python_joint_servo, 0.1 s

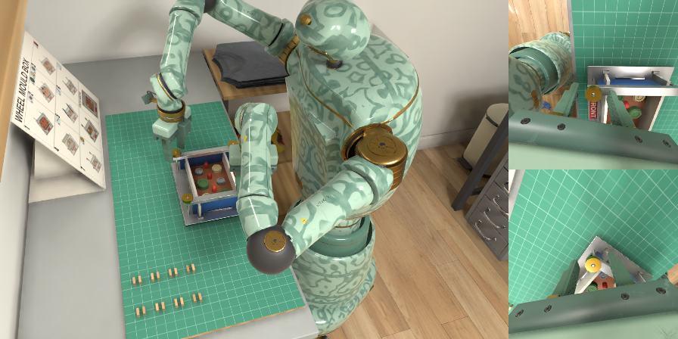R joints 137 18 -124 100 140 -77 130, 508 -80 89, 0 -1 -100, -66 -75 0, 50. L joints 94 28 -71 136 143 -134 -126, 345 91 89, 0 -1 -100, 98 -22 0, 50. Torso joints 202. Base. Camera 598 775 867, -25 -67 -70, -95 29 6
right.servo_j([2.387, 0.310, -2.162, 1.754, 2.441, -1.340, 2.264])
right.gripper.move(0.050)
left.servo_j([1.645, 0.496, -1.245, 2.372, 2.495, -2.341, -2.205])
left.gripper.move(0.050)
torso.move(0.202)
base.move(0.000, 0.000, 0.000)

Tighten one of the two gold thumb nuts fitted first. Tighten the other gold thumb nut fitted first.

left.servo_j([1.643, 0.497, -1.245, 2.370, 2.494, -2.342, -2.208])
